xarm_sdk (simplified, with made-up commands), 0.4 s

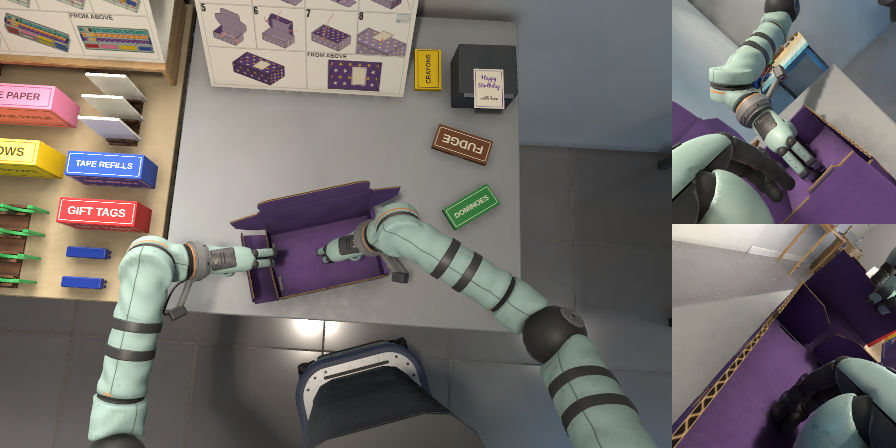R 459 -20 795, 0 0 -100, 14 99 0, 27, tips 13 19 104, 18 58 105, 4 59 105. L 474 137 882, -1 -26 -97, 3 97 -26, 42, tips 12 -11 105, 18 -66 106, 3 -66 105. Base. Camera 350 17 1745, 18 -4 -98, -24 -97 0
right.set_servo_cartesian([459.4, -19.8, 794.6, -179.9, -0.1, 171.7])
right.set_gripper_position(283)
right.move_thumb(12.8, 19.3, 104.1)
right.move_index(17.8, 58.3, 104.7)
right.move_middle(3.6, 59.1, 104.6)
left.set_servo_cartesian([473.6, 137.5, 882.4, -165.2, 0.1, 178.2])
left.set_gripper_position(440)
left.move_thumb(12.4, -11.3, 104.8)
left.move_index(17.6, -65.9, 105.6)
left.move_middle(3.3, -65.5, 104.8)
base.move(0.0, 0.0, 0.0)

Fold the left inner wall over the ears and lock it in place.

right.set_servo_cartesian([458.8, -20.7, 786.6, -180.2, -0.2, 171.8])
right.set_gripper_position(281)
right.move_thumb(12.8, 20.2, 104.1)
right.move_index(17.8, 58.9, 104.9)
right.move_middle(3.6, 60.1, 104.9)
left.set_servo_cartesian([474.2, 101.6, 910.5, -164.8, 0.0, 178.2])
left.set_gripper_position(395)
left.move_thumb(12.6, -15.9, 104.0)
left.move_index(17.4, -65.1, 104.9)
base.move(0.0, 0.1, 0.0)
